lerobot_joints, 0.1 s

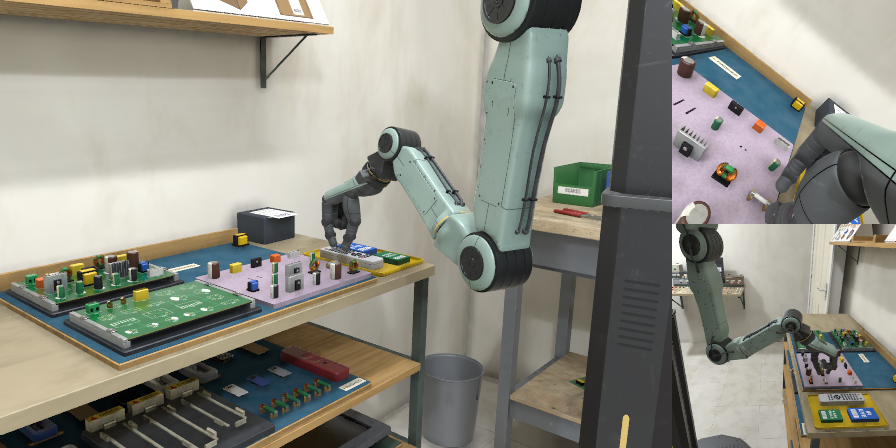R joints 33 0 125 13 -86 -16, 504 -197 83, 8 -2 -100, 97 -23 8, 5, tips 20 38 149, 21 73 151, 8 53 90, -13 49 80. Torso joints 678. Base. Camera -158 1022 418, 47 -86 -21, -87 -49 1
{"j1.pos": 33.1, "j2.pos": -0.1, "j3.pos": 125.5, "j4.pos": 13.2, "j5.pos": -85.8, "j6.pos": -16.2, "grip.pos": 5, "thumb_x.pos": 19.6, "thumb_y.pos": 38.5, "thumb_z.pos": 149.0, "index_x.pos": 20.9, "index_y.pos": 73.4, "index_z.pos": 150.5, "middle_x.pos": 8.0, "middle_y.pos": 52.5, "middle_z.pos": 89.6, "ring_x.pos": -13.4, "ring_y.pos": 48.5, "ring_z.pos": 79.7, "t1.pos": 678.1, "forward.pos": 0.0, "left.pos": 0.0, "turn_left.pos": 0.0}

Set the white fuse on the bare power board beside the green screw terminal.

{"j1.pos": 32.7, "j2.pos": 0.0, "j3.pos": 124.5, "j4.pos": 12.9, "j5.pos": -84.9, "j6.pos": -16.1, "grip.pos": 5, "thumb_x.pos": 19.6, "thumb_y.pos": 38.5, "thumb_z.pos": 149.0, "index_x.pos": 20.9, "index_y.pos": 73.4, "index_z.pos": 150.6, "middle_x.pos": 7.9, "middle_y.pos": 52.5, "middle_z.pos": 89.8, "ring_x.pos": -13.3, "ring_y.pos": 48.5, "ring_z.pos": 79.8, "t1.pos": 678.1, "forward.pos": 0.0, "left.pos": 0.0, "turn_left.pos": 0.0}
